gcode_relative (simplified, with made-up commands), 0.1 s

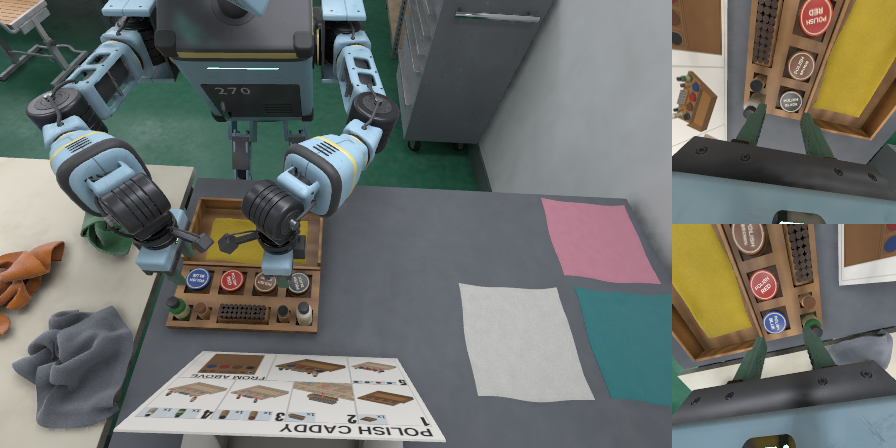R 635 -101 149, 1 0 -100, 100 -10 1, 51. L 650 100 148, 0 0 -100, -100 8 0, 48. Base. Camera 946 157 770, -54 7 -84, 6 100 4

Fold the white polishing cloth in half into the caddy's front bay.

M100 (base) 1.4 6.8 0.0
